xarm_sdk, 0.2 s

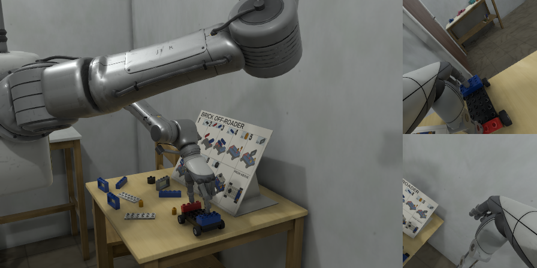R 591 -224 538, 0 0 -100, 100 0 0, 104, tips 9 -10 133, 25 112 135, 7 113 135, -11 113 131. L 543 -55 70, 1 -5 -100, 5 100 -5, 57, tips 10 0 133, 17 -99 135, 6 -47 80, -11 -43 71. Base. Camera -83 -928 566, 57 78 -25, 81 -59 0
right.set_servo_cartesian([590.6, -223.6, 538.0, 180.0, -0.1, 90.1])
right.set_gripper_position(850)
right.move_thumb(8.8, -9.9, 133.1)
right.move_index(24.9, 112.2, 134.9)
right.move_middle(6.5, 112.7, 135.3)
right.move_ring(-11.4, 113.1, 131.3)
left.set_servo_cartesian([542.6, -54.9, 70.4, -177.4, 0.6, 177.2])
left.set_gripper_position(466)
left.move_thumb(10.4, 0.0, 133.3)
left.move_index(16.9, -99.0, 135.3)
left.move_middle(6.4, -47.2, 79.8)
left.move_ring(-11.1, -43.5, 71.1)
base.move(0.0, 0.0, 0.0)

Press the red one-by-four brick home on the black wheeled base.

right.set_servo_cartesian([593.5, -223.5, 536.9, 180.2, -0.1, 90.0])
left.set_servo_cartesian([541.9, -52.3, 55.0, -176.1, -0.2, 177.1])
left.set_gripper_position(338)
left.move_thumb(11.4, -6.5, 134.3)
left.move_index(16.2, -98.1, 135.1)
left.move_middle(6.3, -47.2, 79.9)
left.move_ring(-11.1, -43.3, 70.5)
base.move(0.1, -0.1, 0.0)
